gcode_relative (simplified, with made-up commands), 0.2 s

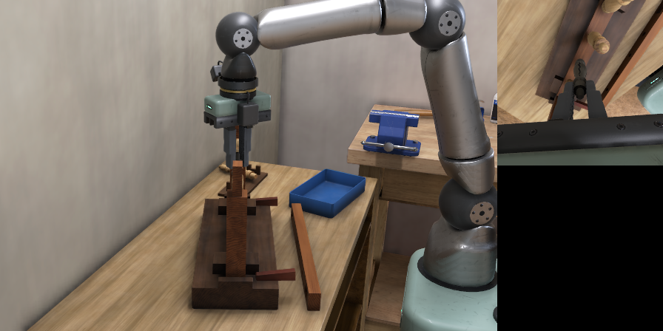R 459 240 214, -1 -1 -100, -65 -76 1, 16. Base. Camera 134 1178 568, 29 -89 -34, -95 -31 2

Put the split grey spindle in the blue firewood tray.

G91 G1 X0.0 Y0.0 Z0.0 A0.1 B0.0 C22.9 S0.2
